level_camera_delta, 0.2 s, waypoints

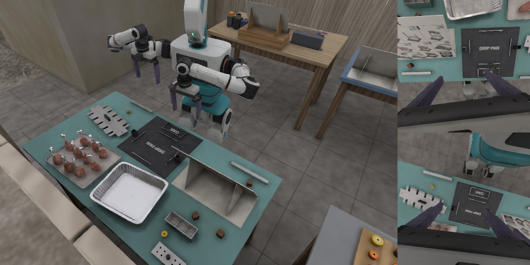R -288 718 1163, 0 100 0, 87 0 -50, 128. L -67 775 934, 0 100 0, -87 0 50, 128. Base. Camera 1091, 0 70 71, 100 1 0

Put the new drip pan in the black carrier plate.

R501500501500500500500 L501500500 B537502556
